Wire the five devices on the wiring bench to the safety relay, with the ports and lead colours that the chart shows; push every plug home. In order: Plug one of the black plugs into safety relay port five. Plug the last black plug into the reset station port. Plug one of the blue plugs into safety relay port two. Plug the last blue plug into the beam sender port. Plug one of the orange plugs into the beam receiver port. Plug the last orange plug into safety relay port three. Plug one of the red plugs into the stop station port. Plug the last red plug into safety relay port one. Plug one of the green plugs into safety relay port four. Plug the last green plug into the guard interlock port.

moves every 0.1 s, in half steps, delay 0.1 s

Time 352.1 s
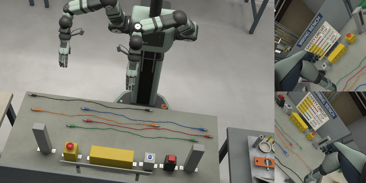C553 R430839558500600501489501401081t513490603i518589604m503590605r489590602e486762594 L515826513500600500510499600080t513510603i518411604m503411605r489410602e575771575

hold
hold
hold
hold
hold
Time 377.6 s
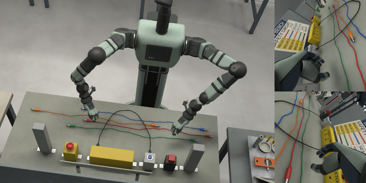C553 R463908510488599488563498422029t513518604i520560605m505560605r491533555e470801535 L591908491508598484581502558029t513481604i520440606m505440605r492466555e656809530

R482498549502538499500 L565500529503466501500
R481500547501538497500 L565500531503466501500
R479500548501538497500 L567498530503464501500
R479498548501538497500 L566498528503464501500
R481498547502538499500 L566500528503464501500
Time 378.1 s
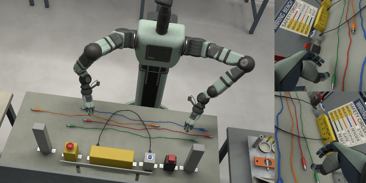C553 R458908523486599494531499405029t513518604i520560605m505560605r491533555e464799539 L610908499511599490558502582029t513481604i520440606m505440605r492466555e670811545

R481502547502538499500 L565502529503464501500
R482504549501536497500 L565504531503466501500e541534571
R482512549501536497500 L565512529501466502500e539542575
R481524547502536499500 L560526529501466502500e522528547
R484532535502528499500e480538500 L548536521502474499500
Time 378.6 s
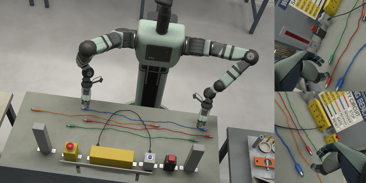C553 R453910535487599500497500400029t513518604i520560605m505560605r491533555e457802543 L627910506511599496528501596029t513481604i520440606m505440605r492466555e679820562

R489538520502516499500 L529540512502486499500
R497530508500508500500 L513530505500494500500e503526501
R500510504500502500500 L506512504
hold
L500498504500500500500
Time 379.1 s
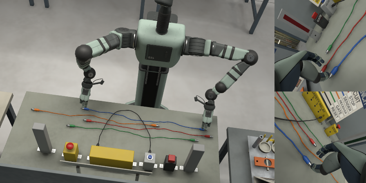C553 R451916539488599503486501401029t513518604i520560605m505560605r491533555e454809543 L632917509512599498519500598029t513481604i520440606m505440605r492466555e680823564

hold
L501498502
R500500500
hold
hold
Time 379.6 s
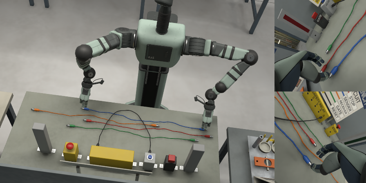C553 R451916539488599503486501401029t513518604i520560605m505560605r491533555e454808543 L632917509512599498519500598029t513481604i520440606m505440605r492466555e680823564

hold
R500500504
R500500504
R500498504
hold
hold
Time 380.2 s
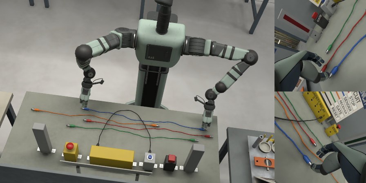C553 R451916539488599503486501401029t513518604i520560605m505560605r491533555e454808543 L632917509512599498519500598029t513481604i520440606m505440605r492466555e680823564

R501502502 L502502504i499502500
R504516498t500503500i500497500m500497500 L500514504m500501500e499510492
R505530496497500499500i500498500m500498500 L498528505t500495499i499504499m500502499e496516480
R506540493t499500500m500499500 L497536503t500499500i500502500m500501500e490514467
R504542494t499500500 L497538503t500498500i500502500
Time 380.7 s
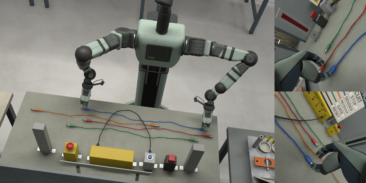C553 R452921539488599502486500401025t513521604i520558605m505558605r491533555e453814542 L632922509512599498519500598025t513479604i519443605m505441605r492466555e679826560

R503538497t500506499i500497499m500497499r500500499 L497536503t500494499i500504499m500503499r500500499
R501532502t500501500i500499500m500499500r500501500 L499530503t500499500i501500500m500502500r499500500
R502524504t500502500i500499500m500499500 L501520502t500496500i500501500m500502500
R499514503t501506499i500496500m500497500r500500499 L501512502t500502501i500498501m500500501r500500501
R501506502t500499500i500501500m500500501r500500501 L499506503
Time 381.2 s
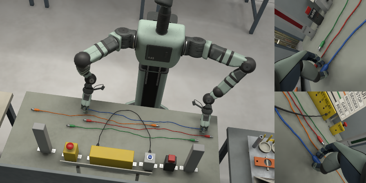C553 R452930538488599502486500401021t513523604i520557605m505557605r491534555e452822542 L632930509512599498519500598019t513476604i520445605m505443605r491466555e676828552

Ri500501500 L501502502
Ri500502500m500502500r500500501
Rt500498501 Li500499500
hold
Ri501502501m500499500 Lt500499500i500502500m500501500
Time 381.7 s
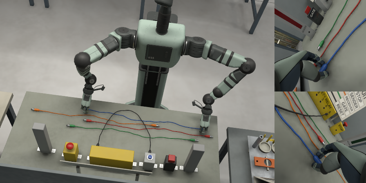C553 R452930538488599501486499401022t513522604i520556605m505557605r491534556e452822542 L632930510512599498519500598022t513478605i520444606m505443605r492466556e676828552

Rt500503500i500498500m500496500 Lt500495500i500506500m500504500
Rt500505500i500497500 Lt500494500m500505500
Ri500496500m500495500 Lt500494500i500507500m500505500
Rt500505500m500495500 Lt500495500i500507500m500505500
Rt500505500i500496500m500495500 Lt500500499i500502499m500505499
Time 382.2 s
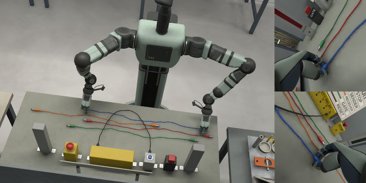C553 R452930537488599501486500401014t512526605i520554605m505552605r491534556e452822542 L632930509512599497519500598012t513474605i520449607m505448606r492466556e676828552

R500502504t500499500i500496500m500501500 L500502504t500494498i499504498m500502499r500500499
Ri500495500 Lt501488496i499506497m500503498r500500498
Rt501505499i500499500m500496499 Lt502482494i499508497m500505497r500500497
Rt501513497i500497499m500493498r500500498
Rt502517495i499495498m500492497 Lr500500498
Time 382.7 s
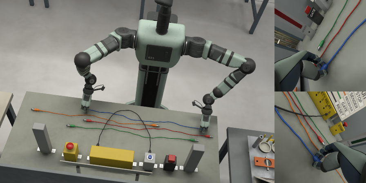C553 R452930537488599501486499401013t512526605i520552606m505551606r491534556e452822542 L632930509512599498519500598010t513473604i520450605m505449605r492466554e676828552

Rm500492497r500500497 Li498508498r500500498
R500502504t501515495i499493498 Lr500500498
Rm499491496r500500498
R500500504r500500498 L501498502r500500498
R500486504 L501486502
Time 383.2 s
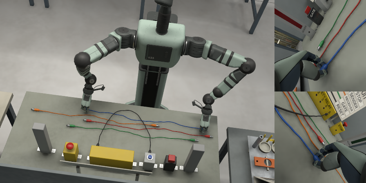C553 R452930538488599501486499401011t513528605i520552605m505551606r491534552e452822542 L632930510512599498519500598010t513473604i520450606m505449605r492466551e676828552

R500468504r500500498 L501466502
R504446498500498500500 L497442499500502500500i499509497r500499498e529506573
R508428494500492500500r500501498 L494426496500506500500e535540611
R518422486500486500500 L492420492497514499500e523552599
R532428473500476500500 L491426484499524498500e507532547
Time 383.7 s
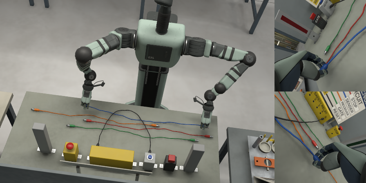C553 R454915536488599501491500400010t513528605i520552605m505551606r491535549e456807542 L630915508512599496524501597010t513472604i521450606m505449605r492465548e682834573

R542444460500466500500r500501498 L485442474501530497500r500499499
R546472454500462500500 L483470470501534497500
R546490454498462501500 L480490469501536497500
R547498456498462501500 L479496472500536500500
R547498456500462500500 L480498474500536500500
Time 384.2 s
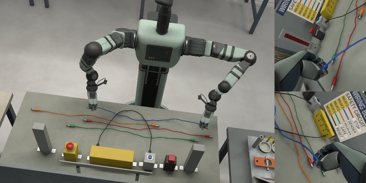C553 R466908524488599496525499403010t513528605i520552605m505551606r491536547e468798537 L626907500511599493553500585010t513472604i521450606m506449605r492464547e681828567

R547500458500462500500 L482498473498534501500
R547498458500462500500 L481498471498534501500
R547500456500462500500 L481498471499536498500
R546498454498462501500e545506479 L479498472499536498500
R547498456498464501500 L479498470500534500500
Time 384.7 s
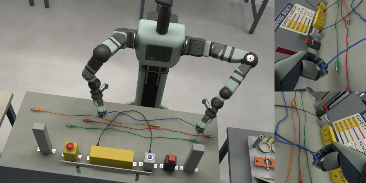C553 R479908511489599492557500418010t513528605i520552605m505551606r491536547e480797532 L621907491509599490577500563010t513472604i521450606m506449605r492464547e676819553

R547498456500464500500 L479498470498534501500
R547500456500462500500 L481498471497536499500
R547500458500462500500 L482498473499536498500t503485495
R547498458500462500500 L479498472500534500500
R545498457498462501500 L481498471500534500500
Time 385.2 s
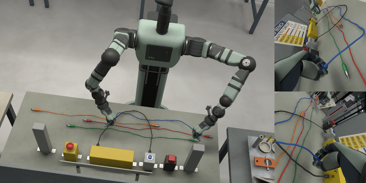C553 R492908499492599489582500443010t513528605i520552605m505551606r491536547e490799528 L615908483505599488594500535010t513473604i521450606m506449605r492464547e667814540

R544498455497462499500 L481498471498534501500
R545500457499462498500 L479498472497534499500
R545504457500462500500 L479504472499536498500
R545514457498464501500 L480514469499534498500
R544536460498466501500 L481536471500532500500
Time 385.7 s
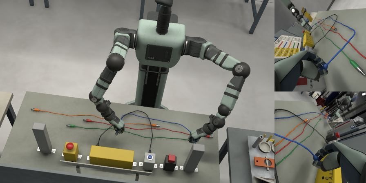C553 R503909487497599487596500472010t513528605i520552605m505551606r491536547e494803526 L610909475501599486600500506010t513473604i521450606m506449605r492464547e659813531

R536550467500472500500 L484550478500526500500
R520548481500482500500 L491550489500516500500
R507536495 L497538497497506499500
R500516504
L500502504
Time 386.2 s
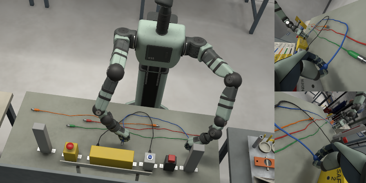C553 R510920481499599486599500489010t513528605i520552605m505551606r491536547e495818522 L608920470499599486599499489010t513473604i521450606m506449605r492464547e649822522

R500498504 L500498504500500500500
hold
Rt500514495i499493497
R498500501
hold
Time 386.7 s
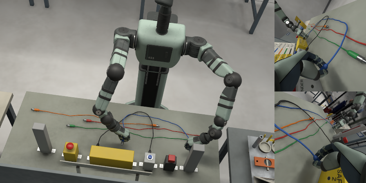C553 R510920481499599486599500489010t512528605i520551605m505551606r491536547e495818522 L608920470499599486599500489010t513473604i521450606m506449605r492464547e648823521

L497496503
hold
hold
R499498503
Li498510496
hold
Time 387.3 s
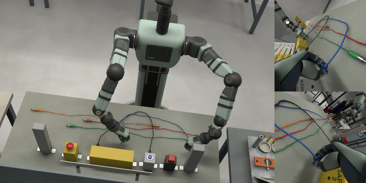C553 R510920481499599486599500489010t512528605i520551605m505550605r491536547e495818522 L608920470499599486599500489010t513473604i521450606m506449605r492464547e648822521

R499500492500496500500 L499500492500498500500
R497502477500492500500 L498504479500494500500
R496504469500492500500 L495506467500492500500
R494502466500494500500 L493504464500494500500
R494500470500496500500 L494500470
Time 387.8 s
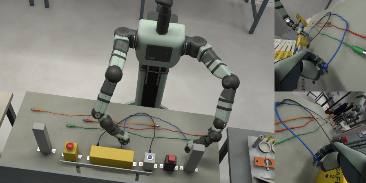C553 R510921476499599486600500494010t512528605i520551605m505550605r491536547e493822522 L607921465499599486600500493010t513473604i521450606m506449605r492464547e646825520

R495500478 L497498477
R498498486 L497496484
R498496490 L498498490
R499498492 L499498492
R499500494 L499498492
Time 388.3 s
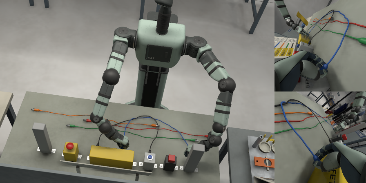C553 R509921470499599486600500495010t512528605i520551605m505550605r491536547e489829522 L606922459499599486600500494010t513473604i521450606m506449605r492464547e641829517

R499498492 L499498492
R499498492t501513496i499495499 L497498493
R498498494t500514495i498494498
Ri498493498 L498498496
hold
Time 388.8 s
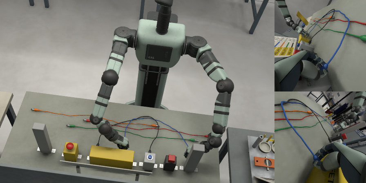C553 R509921468500599487600500495010t513528604i520552605m505550605r491536547e488831522 L606922457499599486600500494010t514473604i521450606m506449605r492464547e640831517

hold
R499498498494500501500 L499496498491500499500
R497498497487500501500t500522492i498489496m500487494 L500496496486500502500t503477491i497513495m499509496
R496496495486500502500t502530486i498484494m499484491 L500496496484498503500t504469485i496518492m499513494
R497494493490500502500t502530485m498483491 L501496491487498501500t504468485
